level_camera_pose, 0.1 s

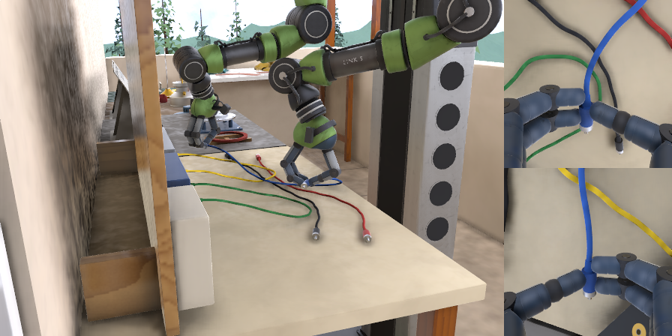R -144 331 1266, -8 99 -9, -51 -12 -85, 5, tips 0 -10 127, 12 11 130, -12 12 131. L 108 340 952, -13 99 -3, 89 11 -45, 5, tips 0 10 127, 12 -11 130, -12 -13 131. Base. Camera 395, -1 30 95, 100 3 0
R464583566492599491449488415005t500500500i500500500m500500500 L527585488487599497589511455005t500500500i500500500m500500500 B500500500

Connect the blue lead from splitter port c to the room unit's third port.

R460582567492599486469484406000t500513492i500489493m500487493 L520583498483599502576514437000t500486490i500512493m500514492
